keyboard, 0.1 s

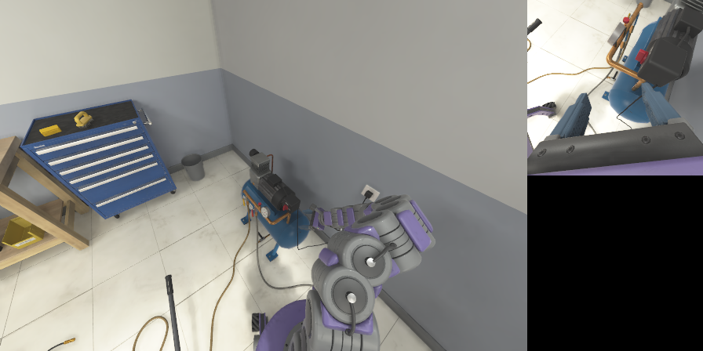R 212 821 504, -56 72 41, 34 -25 91, 78. Base. Camera 1608, 0 70 72, 100 0 0

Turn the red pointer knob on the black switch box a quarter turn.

> a10 w7 i2 q1 l6 x4
